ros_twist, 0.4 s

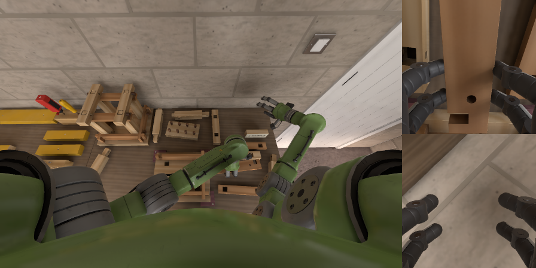R 581 -340 199, 76 38 -53, 13 71 69, 63, tips 19 -40 146, 18 39 146, -18 39 146, -18 -40 146. L 284 -144 72, -4 -6 -100, -99 -9 5, 43, tips 18 29 146, 18 -30 146, -18 -30 146, -18 30 146. Base. Head 0 63. Camera 95 -2 827, 45 0 -89, 0 -100 0

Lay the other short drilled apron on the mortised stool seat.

right_twist: {linear: {x: -0.016, y: 0.047, z: 0.006}, angular: {x: -0.04, y: 0.13, z: 0.13}}
right_gripper: {position: 0.038}
right_thumb: {thumb_x: 0.000, thumb_y: 0.035, thumb_z: 0.000}
right_index: {index_x: 0.000, index_y: -0.034, index_z: 0.000}
right_middle: {middle_x: 0.000, middle_y: -0.034, middle_z: 0.000}
right_ring: {ring_x: 0.000, ring_y: 0.034, ring_z: 0.000}
left_twist: {linear: {x: 0.086, y: 0.041, z: 0.065}, angular: {x: -0.46, y: 0.46, z: 0.79}}
left_gripper: {position: 0.028}
left_thumb: {thumb_x: 0.000, thumb_y: 0.000, thumb_z: 0.000}
left_index: {index_x: 0.000, index_y: -0.002, index_z: 0.001}
left_middle: {middle_x: 0.000, middle_y: -0.003, middle_z: 0.000}
left_ring: {ring_x: 0.000, ring_y: 0.003, ring_z: 0.001}
cmd_vel: {linear: {x: 0.000, y: 0.000}, angular: {z: 0.000}}
head: {pan: 0.00, tilt: 0.00}
